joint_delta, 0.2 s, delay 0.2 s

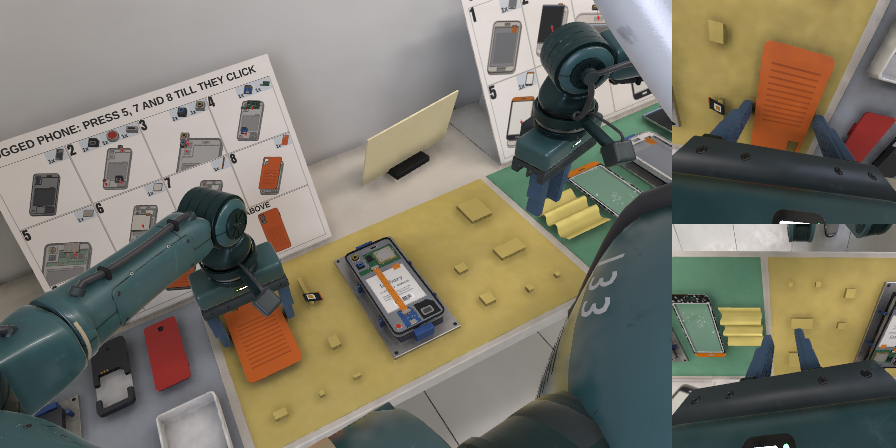R joints 82 58 -88 121 -97 88 -126, 385 -221 920, 0 0 -100, -17 99 0, 30. L joints 82 41 -100 93 83 -75 50, 482 196 841, 0 0 -100, 6 100 0, 85. Torso joints 392. Base. Camera 39 223 1422, 66 -26 -70, -47 -87 -13

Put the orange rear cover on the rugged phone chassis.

L500500500499500500499493 B500500500
